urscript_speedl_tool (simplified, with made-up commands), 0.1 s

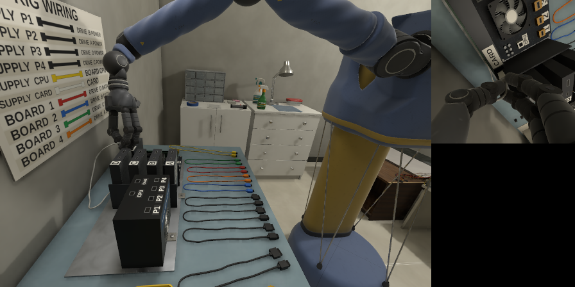R -285 285 586, 14 93 -35, 89 -27 -37, 0, tips 0 -7 175, 15 12 178, -15 5 177. Base. Camera 1231, 3 41 91, 100 -7 0

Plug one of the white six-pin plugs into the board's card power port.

speedl(in_tool([-0.009, 0.004, -0.024, 0.00, 0.00, 0.00]), a=5)
rq_move(254)
set_thumb([0.000, 0.000, 0.000])
set_index([0.000, 0.000, 0.000])
set_middle([0.000, 0.000, 0.000])
set_base([0.000, 0.000, 0.00])
